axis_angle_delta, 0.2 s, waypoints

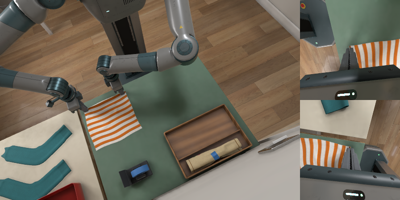R 347 -396 797, 4 0 -100, -100 -1 -4, 3. L 344 -176 797, 4 0 -100, 100 1 4, 3. Base. Camera 841 -117 1702, -39 6 -92, 41 91 -11

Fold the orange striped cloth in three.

right position: 2.6 0.0 3.6; rotation: 0.06 1.00 -0.02 1.8; gripper: 0.0
left position: 2.5 0.1 3.7; rotation: -0.06 1.00 0.00 1.9; gripper: 0.0
base: 0.0 0.0 0.0
